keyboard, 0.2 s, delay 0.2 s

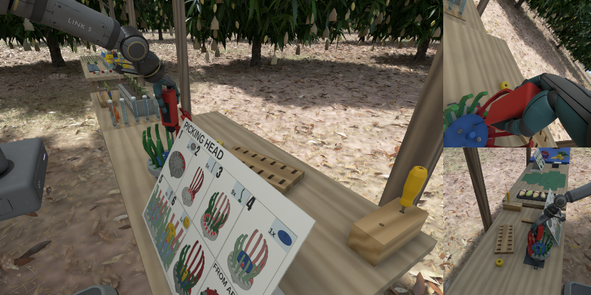R -164 224 704, 1 100 4, 48 -4 88, 35, tips 5 16 104, 21 61 105, 7 64 105. Base. Camera 479, 0 46 89, 100 0 0

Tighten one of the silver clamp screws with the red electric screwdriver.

> x15 thumb 1 0 0 middle 1 -1 -1
